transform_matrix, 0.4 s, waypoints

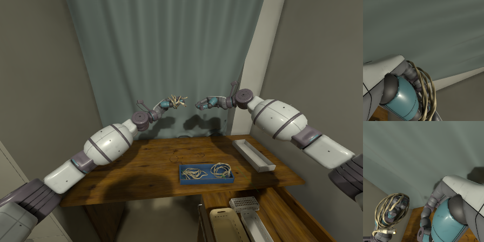R 848 -85 555, -24 92 -31, 97 20 -13, 0, tips 24 49 133, 28 65 135, 9 54 86. L 864 4 592, 0 -96 27, -100 -1 0, 7, tips 22 -45 152, 30 -73 154, 6 -72 154. Base. Head 0 24. Camera 177 0 770, 91 0 -41, 0 -100 0
right matrix: 0.057 0.970 -0.236 0.848 0.333 0.205 0.920 -0.085 0.941 -0.131 -0.312 0.555; gripper: 0.000; thumb: 0.024 0.049 0.133; index: 0.028 0.065 0.135; middle: 0.009 0.054 0.086
left matrix: -0.005 -1.000 0.004 0.864 0.266 -0.005 -0.964 0.004 0.964 -0.004 0.266 0.592; gripper: 0.007; thumb: 0.022 -0.045 0.152; index: 0.030 -0.073 0.154; middle: 0.006 -0.072 0.154
base: 0.000 0.000 0.000
head: 0.002 0.419

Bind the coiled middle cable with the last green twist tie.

right matrix: -0.003 0.956 -0.293 0.860 0.263 0.283 0.922 -0.043 0.965 -0.074 -0.252 0.571; thumb: 0.025 0.051 0.133; index: 0.028 0.064 0.135; middle: 0.009 0.054 0.085
left matrix: -0.004 -1.000 0.004 0.865 0.265 -0.005 -0.964 0.004 0.964 -0.003 0.265 0.592; gripper: 0.012; thumb: 0.021 -0.041 0.153; index: 0.030 -0.074 0.154; middle: 0.006 -0.074 0.154
head: 0.002 0.420
